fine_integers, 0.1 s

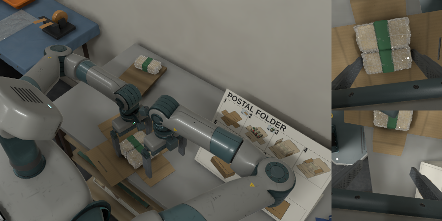R 433 -23 123, 0 0 -100, 100 -8 0, 128. L 449 169 21, 0 0 -100, -100 9 0, 128. Base. Camera -34 -535 1167, 45 49 -75, 73 -69 -1
43319,-2287,12281,23079,21279,16,12800,44881,16910,2089,-21199,23167,-15,12800,0,0,0

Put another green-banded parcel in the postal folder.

43318,-2287,12283,23077,21277,10,12800,44903,16924,2414,-21201,23162,-21,12800,-7,7,0
